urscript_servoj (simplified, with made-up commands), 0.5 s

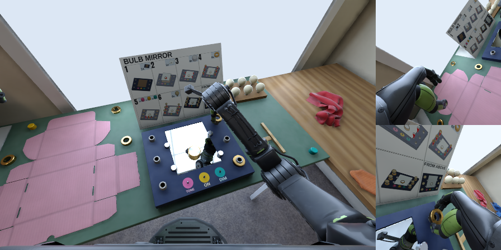R joints 40 10 -39 95 -2 -106 62, 542 -120 72, -1 -1 -100, 86 -51 -1, 37, tips 15 21 124, 23 72 125, 6 74 125, -10 43 56, -22 42 51. L joints 95 101 -68 107 100 -78 -3, 364 482 310, 0 -1 -100, -98 20 -1, 45, tips 15 -17 125, 23 -76 126, 6 -77 126, -10 -40 66, -22 -39 59. Torso joints 396. Base. Head 0 52. Camera 97 3 578, 62 0 -78, 0 -100 0
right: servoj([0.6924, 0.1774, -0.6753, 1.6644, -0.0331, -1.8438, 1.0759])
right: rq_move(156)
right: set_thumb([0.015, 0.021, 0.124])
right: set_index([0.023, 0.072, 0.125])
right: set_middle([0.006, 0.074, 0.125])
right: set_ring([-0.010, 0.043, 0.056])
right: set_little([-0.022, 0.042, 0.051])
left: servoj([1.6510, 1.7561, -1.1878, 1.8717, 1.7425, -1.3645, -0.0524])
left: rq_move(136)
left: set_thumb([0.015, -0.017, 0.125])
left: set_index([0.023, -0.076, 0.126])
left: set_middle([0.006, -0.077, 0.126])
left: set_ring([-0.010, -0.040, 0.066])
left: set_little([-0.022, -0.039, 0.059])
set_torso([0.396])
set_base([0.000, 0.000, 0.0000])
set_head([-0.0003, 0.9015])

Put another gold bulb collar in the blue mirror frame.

right: servoj([0.6562, 0.1806, -0.6852, 1.6385, -0.0501, -1.7891, 1.0937])
right: rq_move(197)
right: set_thumb([0.015, 0.030, 0.122])
right: set_index([0.023, 0.069, 0.124])
right: set_middle([0.006, 0.068, 0.123])
right: set_little([-0.021, 0.042, 0.051])
left: rq_move(135)
left: set_thumb([0.016, -0.017, 0.125])
left: set_middle([0.006, -0.076, 0.126])
left: set_little([-0.021, -0.039, 0.058])
set_base([0.000, 0.000, -0.0002])
